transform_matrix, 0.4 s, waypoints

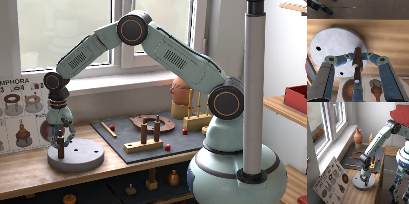R 568 -96 98, -2 0 -100, 100 2 -2, 17, tips 0 -17 145, 14 8 146, -15 8 146. Base. Camera 166 1370 830, 4 -94 -35, -100 -6 4
matrix: -0.022 1.000 -0.021 0.568 1.000 0.022 0.003 -0.096 0.004 -0.021 -1.000 0.098; gripper: 0.017; thumb: 0.000 -0.017 0.145; index: 0.014 0.008 0.146; middle: -0.015 0.008 0.146
base: 0.000 0.000 0.000

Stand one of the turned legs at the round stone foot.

matrix: -0.025 1.000 -0.007 0.568 1.000 0.025 0.004 -0.096 0.004 -0.007 -1.000 0.099; gripper: 0.025; thumb: 0.000 -0.022 0.146; index: 0.018 0.010 0.146; middle: -0.019 0.010 0.146
